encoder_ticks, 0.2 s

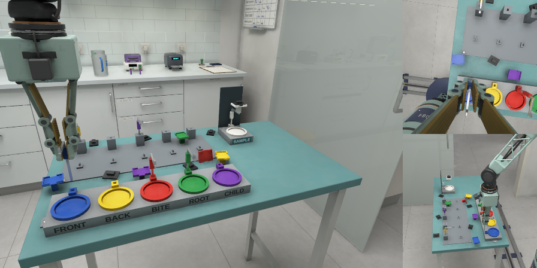R joints 32 13 136 1 30 -33, 430 -244 140, 1 1 -100, -1 -100 -1, 11. Torso joints 72. Base. Camera -153 -353 411, 85 -33 -41, -35 -94 2
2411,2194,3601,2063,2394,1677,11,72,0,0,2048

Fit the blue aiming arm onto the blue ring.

2412,2195,3606,2062,2388,1677,7,72,0,0,2048
